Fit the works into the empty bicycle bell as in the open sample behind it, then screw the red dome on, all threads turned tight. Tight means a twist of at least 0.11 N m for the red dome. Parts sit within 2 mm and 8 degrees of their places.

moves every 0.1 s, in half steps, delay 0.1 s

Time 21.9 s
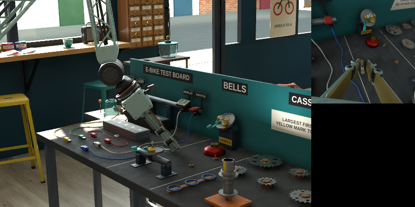C514 R515646697560580506510500401029e441464677

hold
hold
hold
hold
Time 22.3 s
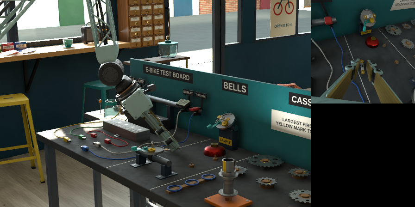C514 R515646697560580506510500401027e440464677

hold
hold
hold
hold
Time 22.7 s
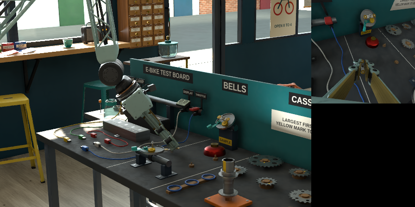C514 R515646697560580506510500401011e440464677

hold
R500492498
R498484496500504500500
R496472488500512500500
R494466480500522500500
R488460468498532500500
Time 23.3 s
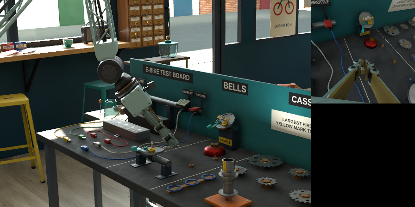C514 R514642695560580503504501400011e436460676

R484456460498538500500
R482460452498544500500
R482462448496546500500
R478464446496548500500
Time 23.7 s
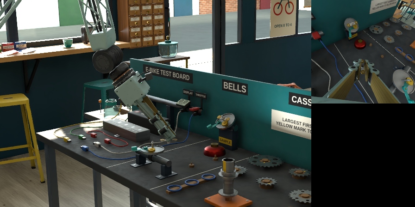C514 R511633686559580487477502403011e428453675

R476464442496550502500
R476464438496552502500
R474464432496556502500
R470462426496560500500
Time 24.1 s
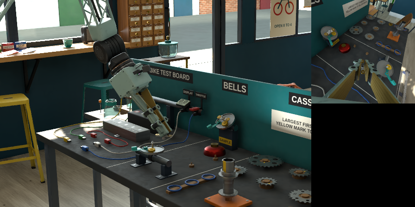C514 R506625674550580467444501417011e423449672

R470466422498562500500
R470474424496562502500
R474484438496550502500
R482498456496536502500
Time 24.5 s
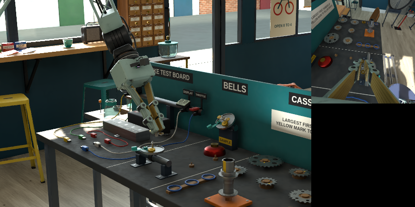C514 R500618658532581450415501448011e424448668

R490508476496520500500
R498512492
R500510500498502500500
R500506500
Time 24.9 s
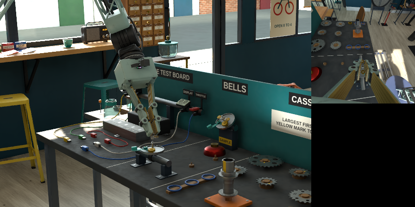C514 R498620654525580445409500459011e427450669

hold
hold
hold
hold
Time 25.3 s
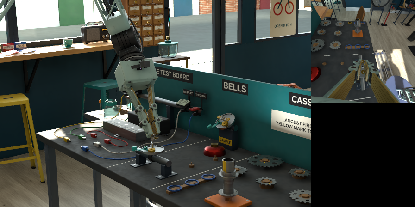C514 R498620654525580445409500459011e427450669

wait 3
R500500500500496500500
R500502500500492500500
R500506500500492500500
R500510500
